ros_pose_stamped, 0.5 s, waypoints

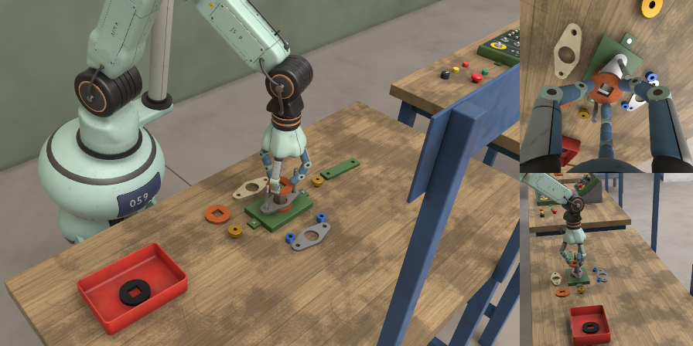R 419 90 84, 0 1 -100, 99 -15 0, 42, tips 0 -28 146, 25 14 146, -26 14 146. Base. Camera 911 -649 791, -47 63 -61, 78 62 5
pose: {position: {x: 0.4194, y: 0.0899, z: 0.0844}, orientation: {x: -0.758, y: -0.653, z: -0.003, w: 0.003}}
gripper: {position: 0.0416}
thumb: {thumb_x: 0.0000, thumb_y: -0.0285, thumb_z: 0.1456}
index: {index_x: 0.0250, index_y: 0.0140, index_z: 0.1460}
middle: {middle_x: -0.0256, middle_y: 0.0143, middle_z: 0.1458}
base: {forward: 0.0000, left: 0.0000, turn_left: 0.000}

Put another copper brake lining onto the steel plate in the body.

pose: {position: {x: 0.4222, y: 0.0896, z: 0.0804}, orientation: {x: -0.758, y: -0.653, z: -0.004, w: 0.003}}
gripper: {position: 0.0274}
thumb: {thumb_x: 0.0000, thumb_y: -0.0105, thumb_z: 0.1377}
index: {index_x: 0.0001, index_y: 0.0000, index_z: 0.1330}
middle: {middle_x: -0.0015, middle_y: 0.0004, middle_z: 0.1327}
base: {forward: 0.0009, left: 0.0000, turn_left: 0.000}
